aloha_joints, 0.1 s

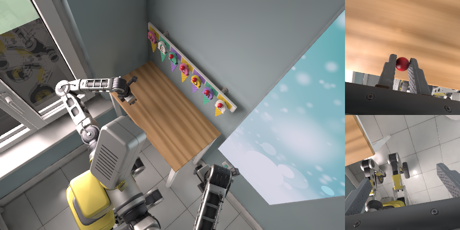R joints -11 141 46 94 145 -105 39, 330 -233 286, 0 0 -100, 0 -100 0, 110. L joints 104 96 -82 133 94 -97 44, 311 368 55, 23 3 -97, 12 -99 0, 21. Torso joints 158. Base. Camera 98 -226 1178, 29 32 -90, 84 -54 8
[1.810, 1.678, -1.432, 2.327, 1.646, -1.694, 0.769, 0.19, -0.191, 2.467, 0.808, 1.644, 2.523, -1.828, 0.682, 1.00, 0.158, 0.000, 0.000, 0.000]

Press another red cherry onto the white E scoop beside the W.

[1.869, 1.699, -1.338, 2.327, 1.603, -1.650, 0.739, 0.00, -0.191, 2.467, 0.808, 1.644, 2.523, -1.828, 0.682, 1.00, 0.158, 0.000, 0.000, 0.000]
